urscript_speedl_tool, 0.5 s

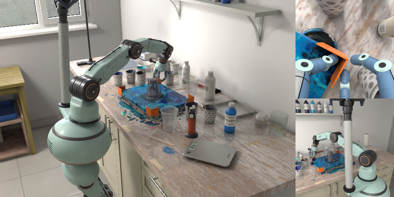R 55 829 2177, -20 94 27, 85 2 53, 25, tips 0 -22 147, 17 10 146, -17 10 146. Base. Camera 1800, -1 41 91, 100 2 0

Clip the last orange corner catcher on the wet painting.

speedl(in_tool([0.005, 0.001, -0.068, 0.01, -0.02, -0.14]), a=5)
rq_move(81)
set_thumb([0.000, -0.074, 0.000])
set_index([0.071, 0.040, 0.001])
set_middle([-0.068, 0.039, 0.001])
set_base([0.000, 0.000, 0.000])
